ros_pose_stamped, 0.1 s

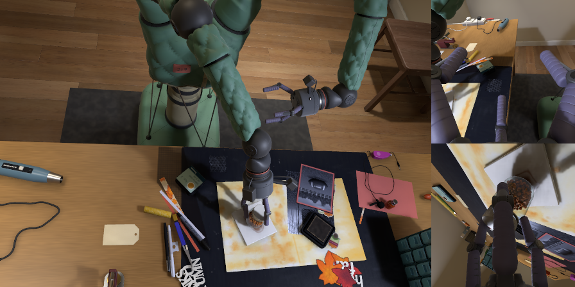R 745 175 76, 51 21 -83, -77 -32 -55, 61. L 471 190 224, 16 -97 -15, -91 -21 35, 102. Camera 1034 -135 1018, -48 18 -86, 6 98 17
right_pose: {position: {x: 0.7449, y: 0.1747, z: 0.0760}, orientation: {x: -0.796, y: 0.532, z: -0.162, w: 0.239}}
right_gripper: {position: 0.0611}
left_pose: {position: {x: 0.4706, y: 0.1900, z: 0.2238}, orientation: {x: 0.658, y: -0.377, z: 0.414, w: 0.504}}
left_gripper: {position: 0.1020}

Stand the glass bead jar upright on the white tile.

right_pose: {position: {x: 0.7447, y: 0.1795, z: 0.0636}, orientation: {x: -0.796, y: 0.531, z: -0.163, w: 0.241}}
right_gripper: {position: 0.0556}
left_pose: {position: {x: 0.4705, y: 0.1900, z: 0.2239}, orientation: {x: 0.658, y: -0.377, z: 0.414, w: 0.504}}
